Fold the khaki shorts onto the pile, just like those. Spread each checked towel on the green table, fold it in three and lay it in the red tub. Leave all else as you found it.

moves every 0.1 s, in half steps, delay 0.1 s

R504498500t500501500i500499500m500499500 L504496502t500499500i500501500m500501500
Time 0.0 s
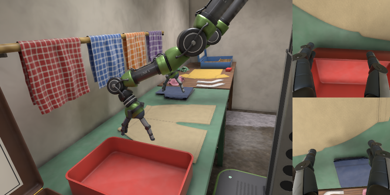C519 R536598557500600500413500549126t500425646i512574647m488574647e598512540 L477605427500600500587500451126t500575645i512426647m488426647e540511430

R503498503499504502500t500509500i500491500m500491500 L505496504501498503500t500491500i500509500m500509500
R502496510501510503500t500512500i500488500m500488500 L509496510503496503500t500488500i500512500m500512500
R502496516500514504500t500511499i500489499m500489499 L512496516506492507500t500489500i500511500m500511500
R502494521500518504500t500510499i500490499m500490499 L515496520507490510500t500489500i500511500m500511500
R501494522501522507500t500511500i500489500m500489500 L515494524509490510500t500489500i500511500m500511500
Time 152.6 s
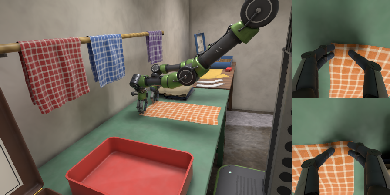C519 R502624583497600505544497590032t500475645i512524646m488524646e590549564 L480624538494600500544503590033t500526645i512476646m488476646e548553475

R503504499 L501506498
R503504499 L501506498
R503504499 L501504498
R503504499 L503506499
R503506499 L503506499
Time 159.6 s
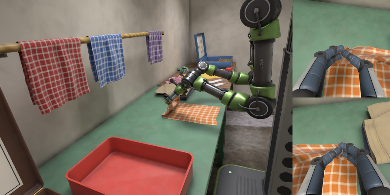C519 R546604558434568532544500590000t500493645i512503647m488504646e673583531 L525604519435568533545500589000t500508645i512498646m488497646e618583427

R545538478511500520500 L544536476511498520500
R544536480510502517500 L543534477509498519500
R541534481508502517500 L540534478508500517500
R539532482507500514500 L538532479506500516500
R539532482507500514500 L535532480507500514500
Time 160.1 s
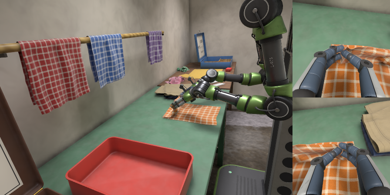C519 R554611554426557536544500590000t500493645i512503646m488504646e687579528 L534611515426557537544500590000t500508645i512498646m488497646e627579416

R536530483507500514500 L534532482505500513500
R533530484508500512500 L533530484506500511500
R531528485506500511500 L531528485506500511500
R528528486506500511500 L528528486506500511500
R527526488504500511500 L526526485506500511500
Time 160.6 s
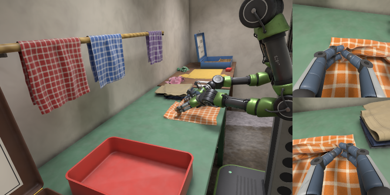C519 R560617551421548539544500590000t500493645i512503646m488504646e695576527 L540616512422549539545500590000t500508645i512499646m488497646e631576408

R524524491504500511500 L524524486505500509500
R521522492505500509500 L521520487505500509500
R514516493 L515516491
hold
hold
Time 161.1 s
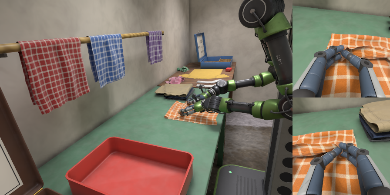C519 R564621549419542540544500590000t500493645i512503646m488504646e699574528 L544621509419543540545500589000t500508645i512499646m488497646e631575404

hold
R502500501
hold
Rt500530481m500477487 Lt500471482i500522487m500521488
R502502501t500519488i500487492m500487492 L501502498t500481489i500512492m500511493
R504504502t500499497i500506498m500506498 L500502496t500501498i500493499m500493499
R505504502t500483500i500516500m500517500 L500504496t500516501i500480501m500481501
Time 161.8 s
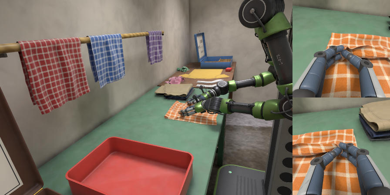C519 R564621549419542540544500590000t500493645i512503646m488504646e699574528 L544621509419543540545500589000t500508644i512498646m488496646e631575404

R505504502t500480502i500522501m500521501 L499504493t500519502i500478501m500480501
R507502505t500483502 L499502493t500516502i500482501m500484501
R507500505t500493501i500509501m500508501 L500500491t500506500i500492500m500493500
R508500506t500499500m500502500 L500500489m500498500
R509500504 L502500490
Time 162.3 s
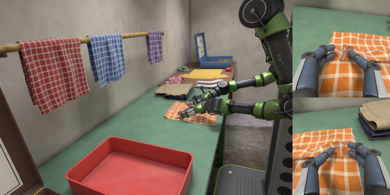C519 R565622550419542540544500590034t500474646i512525647m488525647e699574526 L544622508419543540545500589033t500526645i512475647m488475647e633574404

R512498503 L505500489
R515496500 L507498488
R519494496 L514494484
R524490491 L519490482
R530484487 L525484483
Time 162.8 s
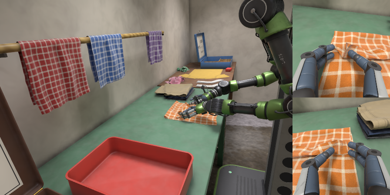C519 R568622550419542540544500590034t500474646i512525647m488524647e702572525 L545621505419543540545500590033t500526645i512475646m488475647e635573402

R531478485 L530478482
R531472483 L531472483
R529468484 L529466484
R524464486 L524462486
R517464492 L517462490
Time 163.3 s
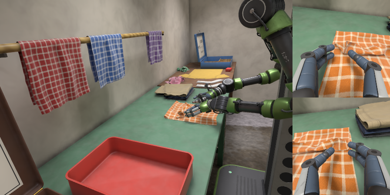C519 R574617547419542540544500590034t500474646i512525647m488524647e709568526 L551616502419543540545500589033t500526645i512475646m488475647e636569395

R509472495 L511472496
L505484498
hold
R500498500
hold
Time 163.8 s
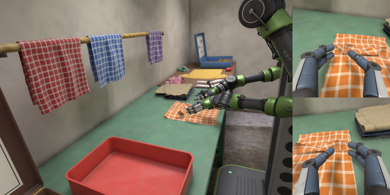C519 R576613546419542540544500590034t500474646i512525647m488524647e711567527 L553612501419543540545500590033t500526645i512475646m488475647e636568393

hold
hold
hold
L497502501
R499502502
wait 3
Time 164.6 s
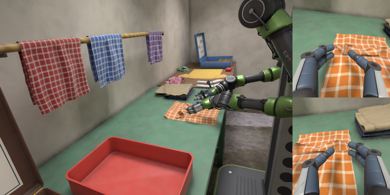C519 R576613546419542540544500590034t500474646i512525647m488524647e711567527 L553612501419543540545500590033t500526645i512475646m488475647e636568393

R492498499497500497500t500496500i500504500m500504500 L497498507497500497500t500505500i500495500m500495500
R487496501497502492500t500495500i500505500m500506500 L493498512494498493500
R480496500495502487500m500505500 L488496517492498488500
R478496501494502484500 L486498518493498486500t500502500
R475496502492502483500 L482496521491498485500
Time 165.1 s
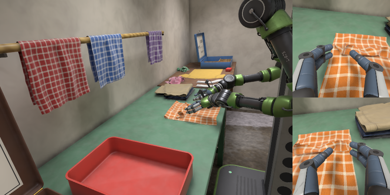C519 R573612546421548539545500589043t500469646i512530647m488530647e708569528 L551612503421548538544500590043t500530645i512471647m488470647e635570396

R475496502492502483500 L482498521489498484500
R472494503493502482500 L481496522489498484500
R472496503493502482500 L481496522488498482500
R472496505492502479500 L481496524488498482500
R472496505492504479500 L481498524489498480500
